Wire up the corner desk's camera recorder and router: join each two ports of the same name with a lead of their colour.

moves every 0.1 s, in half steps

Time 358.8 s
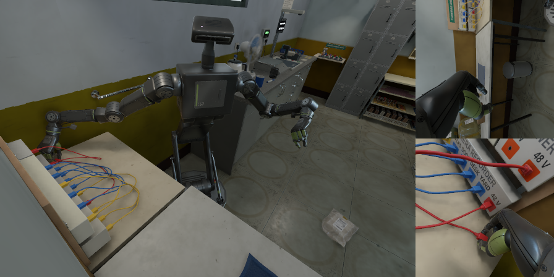C537 R317691433500600500487500401003t515533624i516558625m507543566r490541558l479540553e389632468 L634642436528573438591500541013t516472625i515434626m506456574r490459566l479461559e612642527

R503498497
hold
R504498499m500501499r500501499l500501499
hold
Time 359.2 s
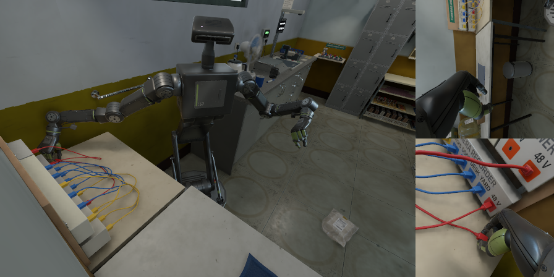C537 R317691433500600500487500401003t515533624i516558625m507544563r490542557l478541551e389632468 L634642436528573438591500541013t516472625i515434626m506456574r490459566l479461559e612642527

hold
R502496499500500508500t501509498i501491497r499501499
R504496499500500516500t501507498i501493498
R508500498503500524500t501506499i501494499r500501500l500500501
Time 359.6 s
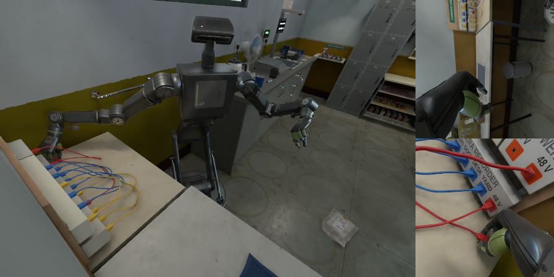C537 R317691433492600501487500401004t515532624i516559625m507544563r490542556l478542551e392636470 L634642436528573438591500541013t516472625i515434626m506456574r490459566l479461559e612642527

R508500498505500532500t501505499i501496499m500500502r500500502l501500502
R510498497506500536500t500504499m499500503l501499502
R510500497504502536500t500503499i500497499m499500504r500499503l501499502
R510502497504500536500r500499503l500499502
